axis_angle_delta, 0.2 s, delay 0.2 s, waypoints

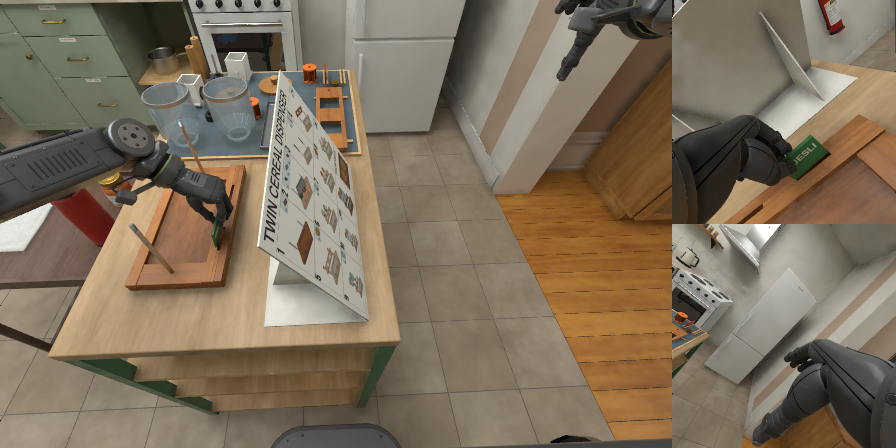R 571 -329 384, 49 -9 -87, 85 -15 50, 81, tips 13 -10 103, 18 89 104, 3 90 105, -11 90 102, -24 88 86. L 526 224 71, -6 -3 -100, 1 100 -4, 0, tips 13 -33 104, 20 -44 105, 5 -44 105, -8 -36 47, -18 -36 43. Base. Head -2 52. Camera 129 -3 561, 61 -2 -79, -4 -100 0

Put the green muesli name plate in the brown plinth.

right position: 0.0 0.0 0.0; rotation: -0.53 -0.85 0.08 0.1
left position: 0.2 -0.3 -0.7; rotation: 0.86 0.50 -0.07 1.9; thumb: 0.4 -3.3 -1.9; index: -0.4 1.6 -0.8; middle: -0.2 1.7 -1.1; ring: 0.0 0.0 0.0; little: 0.0 0.0 0.0
base: 0.0 0.0 0.0
